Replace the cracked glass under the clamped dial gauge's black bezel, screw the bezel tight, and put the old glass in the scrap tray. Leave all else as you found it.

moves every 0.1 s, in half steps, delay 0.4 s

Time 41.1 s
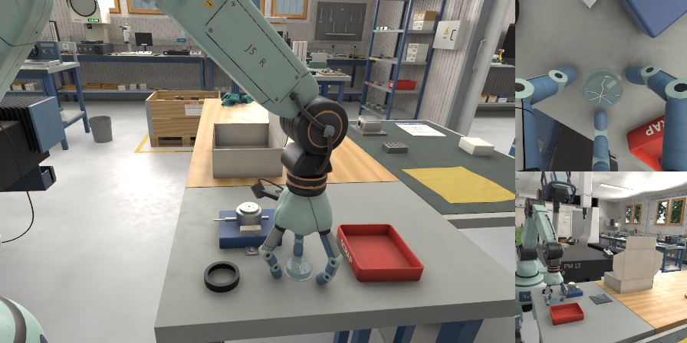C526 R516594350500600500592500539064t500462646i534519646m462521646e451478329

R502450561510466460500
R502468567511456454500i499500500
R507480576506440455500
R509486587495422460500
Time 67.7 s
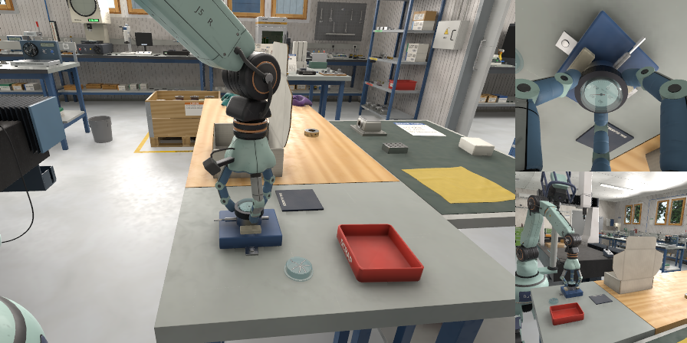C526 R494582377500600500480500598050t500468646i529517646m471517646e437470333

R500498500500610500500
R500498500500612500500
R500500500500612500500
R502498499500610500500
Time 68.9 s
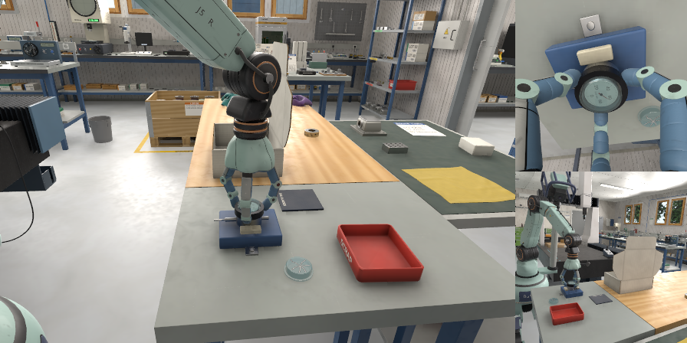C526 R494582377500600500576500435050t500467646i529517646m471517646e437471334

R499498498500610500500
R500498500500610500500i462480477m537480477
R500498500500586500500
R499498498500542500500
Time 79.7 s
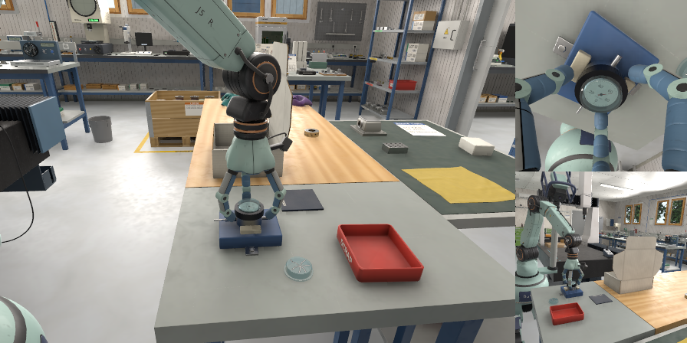C526 R494582377500600500526500403068t500458646i536521646m464521646e437471334

R500500500500390500500
R500500500500390500500
R500500500500392500500
R500500500500392500500
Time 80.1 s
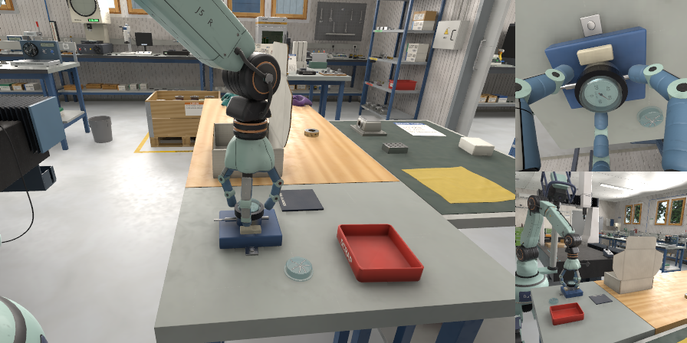C526 R494582377500600500588500453068t500458646i536521646m464521646e437471334

R500500500500392500500
R500500500500398500500
R500500500500436500500
R500500500500478500500
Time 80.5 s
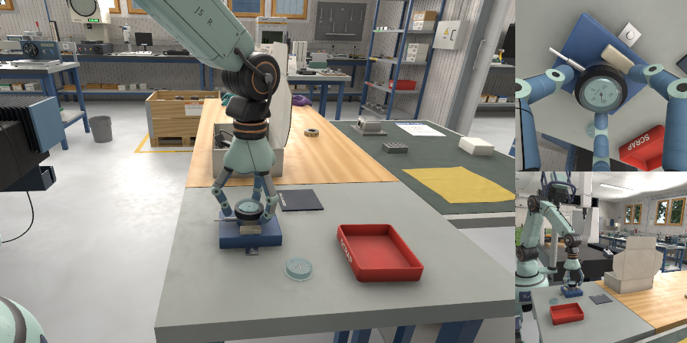C526 R494582377500600500594500533068t500458646i536521646m464521646e437470334

hold
hold
Rt500505500i496497500m504498500
hold
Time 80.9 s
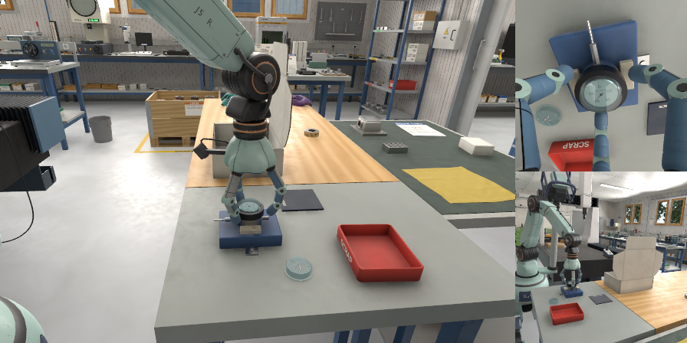C526 R494582377500600500553500585068t500458646i536521646m464521646e436470333

Ri496498500m504498500
Rt500505500i496498500m504497500
Ri496498500m504497500
Rt500504500i496498500m504497500
Rt500501500i499500500m501500500
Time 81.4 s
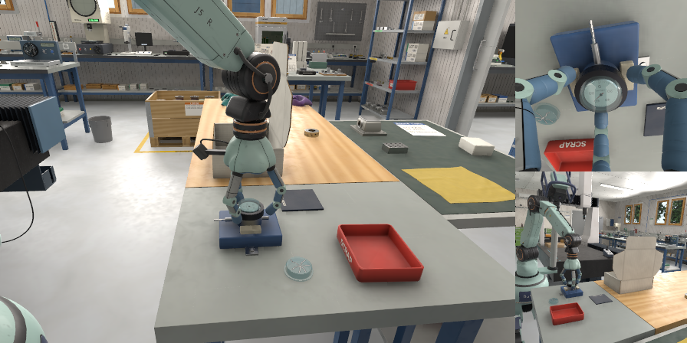C526 R494582377500600500552500585062t500462646i534519647m466520646e436470333

Rt500512497i485491495m515491495
Rt500524491i471483486m529483486
Rt500532485i462478477m538478477
R500500500500506500500
R500500500500540500500t500530486
R500500500500576500500
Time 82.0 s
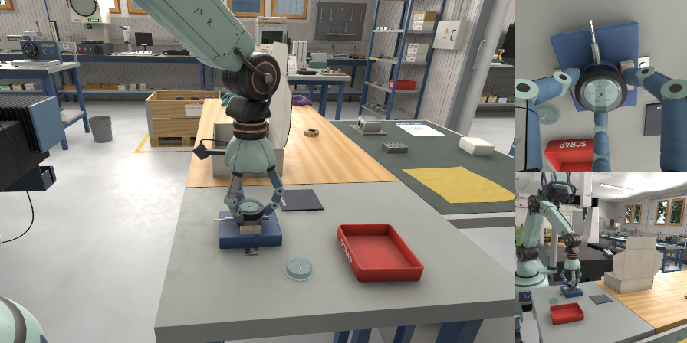C526 R494582377500600500552500585052t500466647i529517646m470517646e436470333

R500500500500592500500
R500500500500596500500
R500500500500598500500
R502500499500596500500
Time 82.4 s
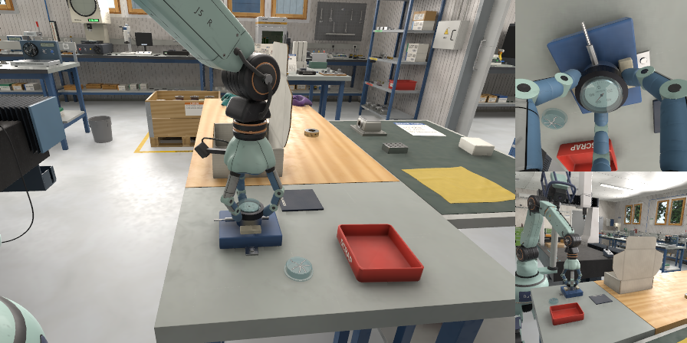C526 R494582377500600500575500566050t500468646i529516646m471517646e437470333

R502500499500596500500
R502500499501596502500
R500500500501596502500
R500500500500598500500i462482478m535478479
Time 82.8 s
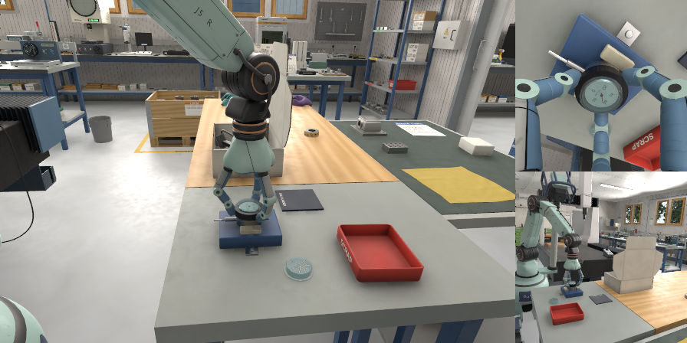C526 R494582377500600500600500509050t500468646i529516646m471517646e436470334

R500500500500596500500
R502498499500596500500
R502498499500598500500
R502500499500592500500i460484477m533475479
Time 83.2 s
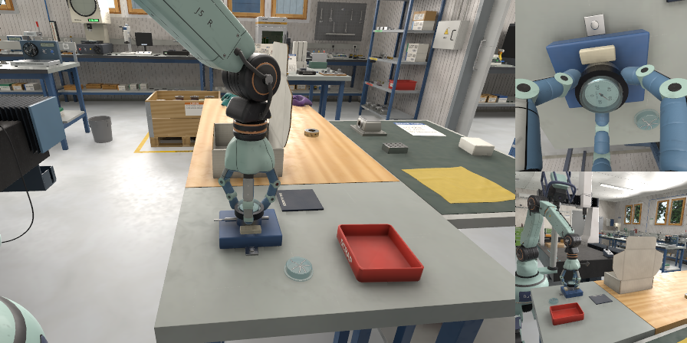C526 R494582377500600500581500441050t500468646i530515646m472518646e437470334

R502500499500558500500i458487478m530472479
Ri457492478m528468479
Ri457496479m527465479
Ri457496479m526464479
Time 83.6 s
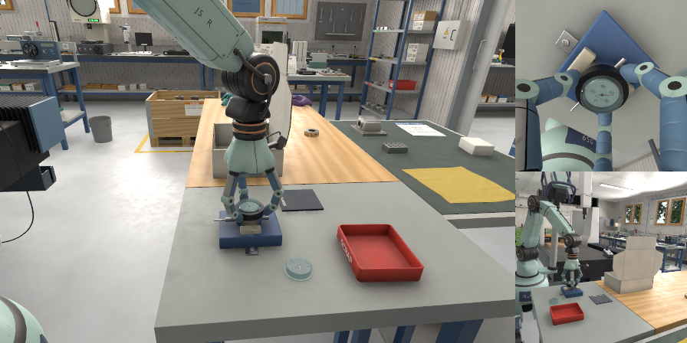C526 R494582377500600500523500403051t500468646i533511646m475522646e437470334

Rt500523491i465494484m524471484
Rt500508498i489496497m509491497
Rt500499500i502498500m500501500
Rt500498500i504499500m497502500
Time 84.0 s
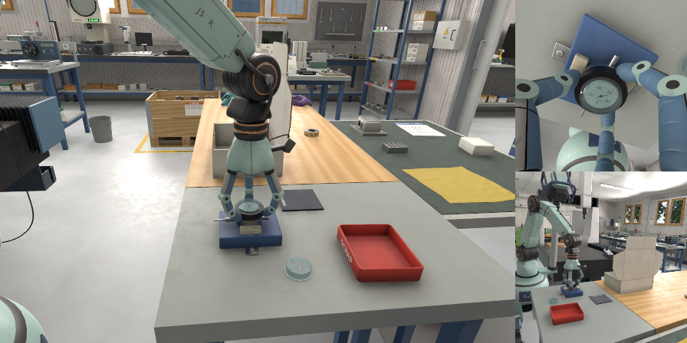C526 R495582377500600500507500400050t500467646i530511645m476524645e437471334

Rt500496500i505500500m495502500
Rt500493500i506506500m491501500
Rt500493500i504509500m491497501
Rt500496500i501508500m493496501
Rt500499500
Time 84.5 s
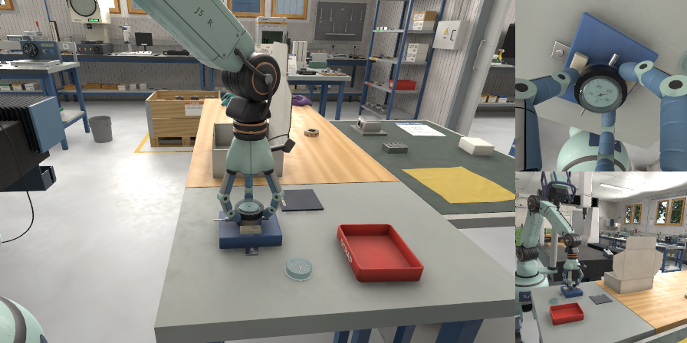C526 R494582377500600500506500400056t500464646i534511646m475526646e437470334

Ri499502500m498498500
hold
Rm499499500
hold
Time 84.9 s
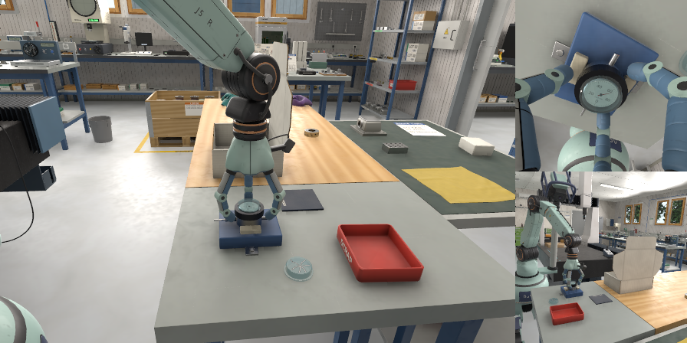C526 R494582377500600500506500400068t500458646i538519646m465523646e437470334

R500496500
R500482500
R502464499502500499500
R510452484505490490500
R521448469510476478500
R530462458511456467500
R536478450507438459500
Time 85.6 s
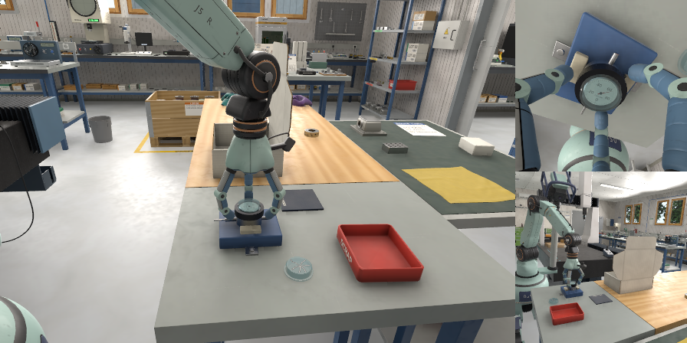C526 R494581377500600500506500400068t500458646i537520646m464521646e436470333

R539494448496422464500
R542502448482414473500
R544512449473410487500
R545520451467410499500
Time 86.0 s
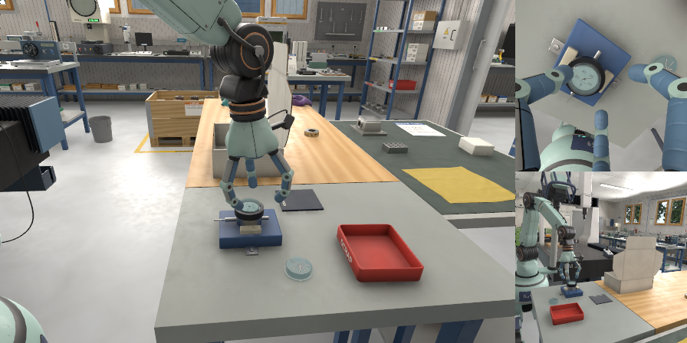C526 R500571370518598509531503405068t500458646i537520646m464521647e424464323

R542530456469420516500
R538536462471434530500
R532542470479454531500
R523542478488472523500
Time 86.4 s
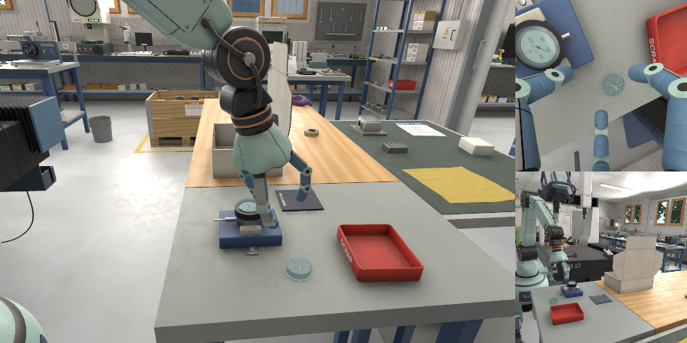C526 R508571360527596512576487436068t500458646i537520646m464521647e425464322

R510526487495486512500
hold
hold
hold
